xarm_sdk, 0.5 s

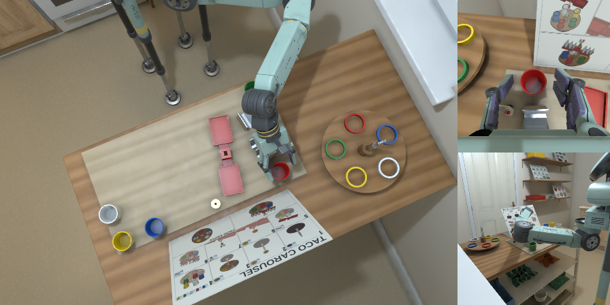R 843 -102 95, 65 -10 -76, -16 -99 0, 75. Base. Camera 849 -309 1120, -13 11 -99, 62 78 0
arm.set_servo_cartesian([843.0, -101.7, 94.5, 179.8, -41.0, -8.9])
arm.set_gripper_position(530)
base.move(0.0, 0.0, 0.0)

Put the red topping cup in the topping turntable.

arm.set_servo_cartesian([851.9, -102.4, 54.7, 179.8, -40.9, -9.3])
